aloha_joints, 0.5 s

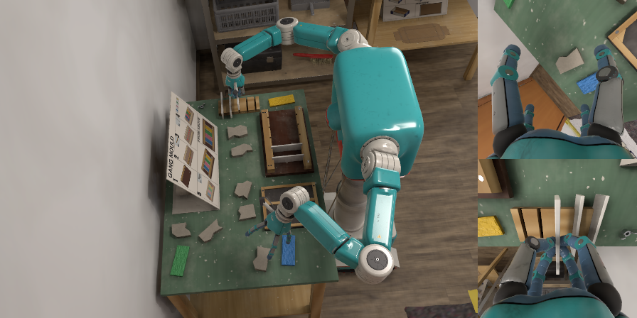R joints 61 53 -52 86 77 -95 82, 521 -306 72, 0 0 -100, 75 -66 0, 5, tips 0 -8 122, 10 0 122, 0 10 123, -9 0 122. L joints 20 85 -13 133 -116 88 -41, 399 425 146, 43 18 -89, 4 -98 -18, 126, tips 0 73 123, 73 0 123, 0 -73 123, -73 0 123. Torso joints 445. Base. Camera 348 1031 1509, 9 -56 -82, -99 -1 -11
[0.344, 1.481, -0.228, 2.318, -2.029, 1.527, -0.712, 1.00, 0.000, 0.073, 0.123, 0.073, 0.000, 0.123, 0.000, -0.073, 0.123, -0.073, 0.000, 0.123, 1.064, 0.928, -0.899, 1.496, 1.340, -1.654, 1.429, 0.04, 0.000, -0.008, 0.122, 0.010, 0.000, 0.122, 0.000, 0.010, 0.123, -0.009, 0.000, 0.122, 0.445, 0.000, 0.000, 0.000]

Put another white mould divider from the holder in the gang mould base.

[0.342, 1.481, -0.227, 2.318, -2.029, 1.526, -0.712, 1.00, 0.000, 0.073, 0.123, 0.073, 0.000, 0.123, 0.000, -0.073, 0.123, -0.073, 0.000, 0.123, 1.031, 1.051, -0.853, 1.951, 1.252, -1.582, 1.431, 0.00, 0.000, 0.016, 0.104, -0.022, 0.000, 0.094, 0.000, -0.026, 0.091, 0.023, 0.000, 0.093, 0.445, 0.000, 0.000, 0.000]
